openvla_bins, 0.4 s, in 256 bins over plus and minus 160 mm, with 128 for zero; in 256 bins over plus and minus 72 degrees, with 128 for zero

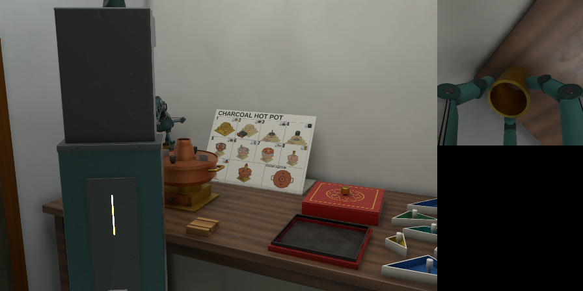R -241 6 1978, 1 88 47, -25 46 -85, 53, tips 0 -34 152, 30 17 152, -30 17 152. Base. Camera 542, 0 -97 -23

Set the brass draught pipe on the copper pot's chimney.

128 113 124 128 128 128 65 128 128 128 128 128 128 128 128 128 128 128 128
